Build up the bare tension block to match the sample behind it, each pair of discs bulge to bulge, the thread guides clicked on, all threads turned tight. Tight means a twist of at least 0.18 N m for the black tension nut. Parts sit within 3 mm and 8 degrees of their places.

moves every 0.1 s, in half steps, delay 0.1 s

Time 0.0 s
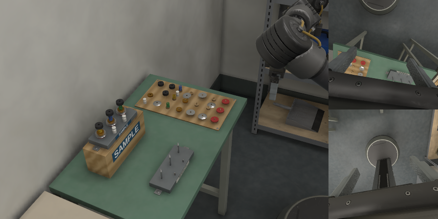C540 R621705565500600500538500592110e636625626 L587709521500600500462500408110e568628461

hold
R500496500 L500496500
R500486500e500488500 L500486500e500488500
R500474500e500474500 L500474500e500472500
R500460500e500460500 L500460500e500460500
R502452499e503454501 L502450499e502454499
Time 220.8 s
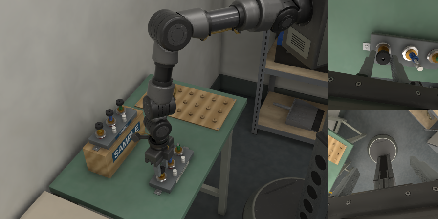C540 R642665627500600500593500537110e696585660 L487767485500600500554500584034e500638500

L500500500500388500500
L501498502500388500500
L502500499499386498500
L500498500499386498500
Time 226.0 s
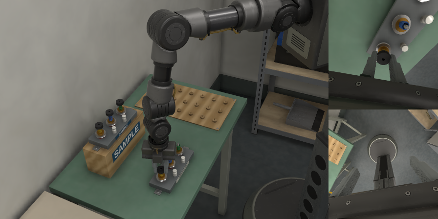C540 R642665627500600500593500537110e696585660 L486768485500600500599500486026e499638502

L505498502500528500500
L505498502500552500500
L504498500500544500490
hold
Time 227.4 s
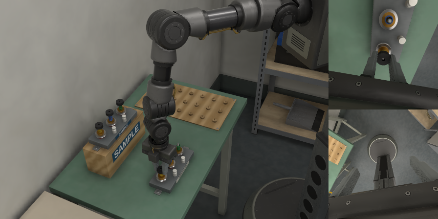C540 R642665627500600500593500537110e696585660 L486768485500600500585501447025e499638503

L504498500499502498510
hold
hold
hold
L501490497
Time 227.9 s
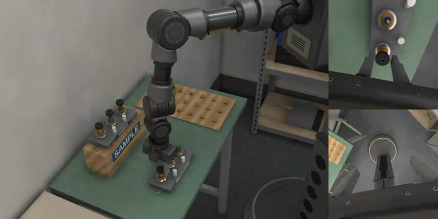C540 R643665627500600500593500537110e696585660 L487768485500600500584500446035e499638503

L499472498
L501456517
L505452550
L508462575500488500500
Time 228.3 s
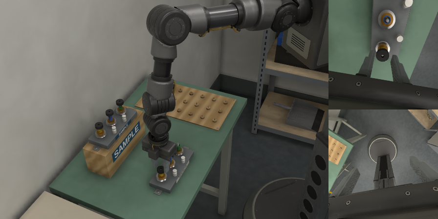C540 R642665627500600500593500537110e696585660 L487763486500600500584500446035e499633503

L509476577500466500500
L507490578500446500505e507482492
L506496585502438499500
L507500598502436499500
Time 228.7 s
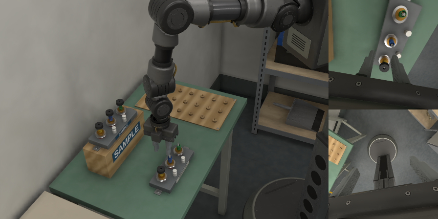C540 R643665628500600500593500537110e696585660 L488757501500600500593500464035e501626504

L510500605500438500500
L513500615500440500500
L512498618500442500500
L512498618499442498500
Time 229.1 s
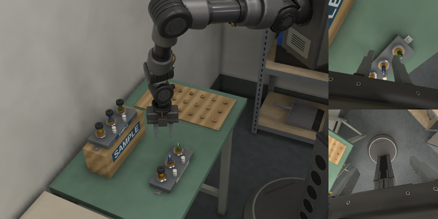C540 R642665627500600500593500537110e696585660 L490757521500600500600500506040e500628503

L511500616499442498500
L511500616500442500500
L511500616500440500500
L511500616500442500500
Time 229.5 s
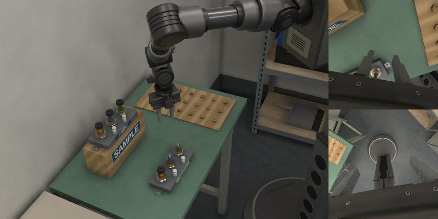C540 R642665627500600500593500537110e696585660 L492757545500600500589500545040e497639506

L512500618500442500500
L512500618498442501500
L510500614498442501500
L511502616500442500500e496586588
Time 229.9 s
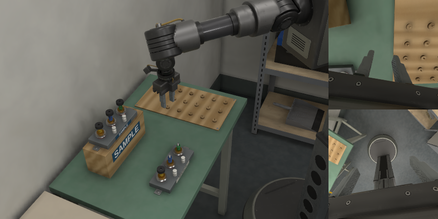C540 R643665627500600500593500537110e696585660 L493757565500600501568499573040e494658515

L511502616500440500500e496562603
L511500611500440500500e497538605
L511500602498440501500e499520599
L509502588498438501500e501506590
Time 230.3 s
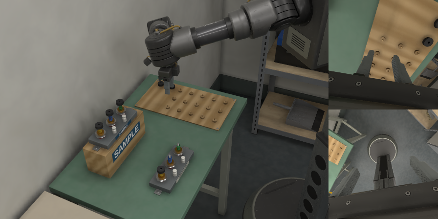C540 R642665627500600500593500537110e696585660 L495757589500600501532499595040e493671534

L507506574500434500500e501494581
L506508566500440500500e503490569
L506512566500452500500e506490572
L506524572500470500500e513498577
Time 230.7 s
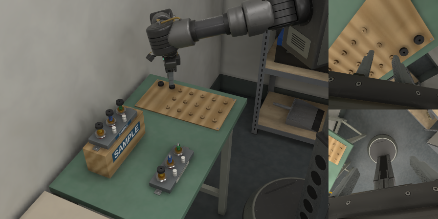C540 R643665627500600500593500537110e696585660 L497758607500600500484500599040e494671551

L508544582e524514586
L508556571
L505554544501500502500
L500538515
